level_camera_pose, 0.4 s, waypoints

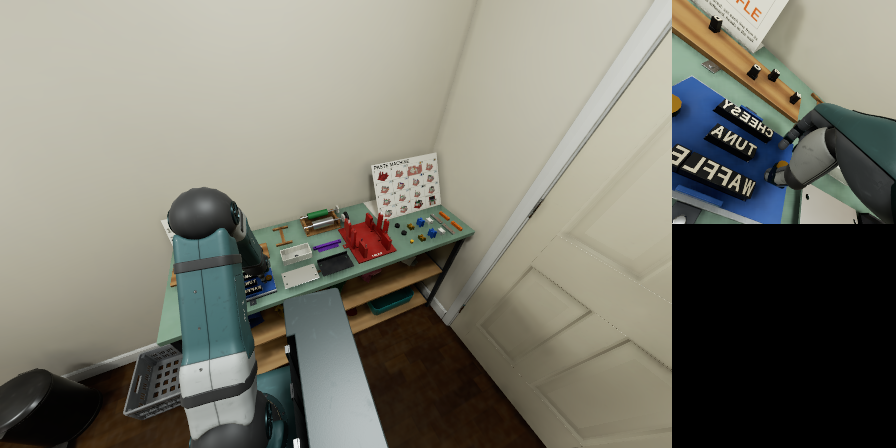R -292 762 550, 0 100 0, -23 0 97, 20, tips 14 21 125, 15 68 125, 6 44 74. Base. Head -105 41. Camera 797, 0 66 75, 100 0 0
R427690388500600500477500597020t500500500i500500500m500500500 B500500500 E500500

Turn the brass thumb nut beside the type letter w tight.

R434691383500600500481500598014t502505500
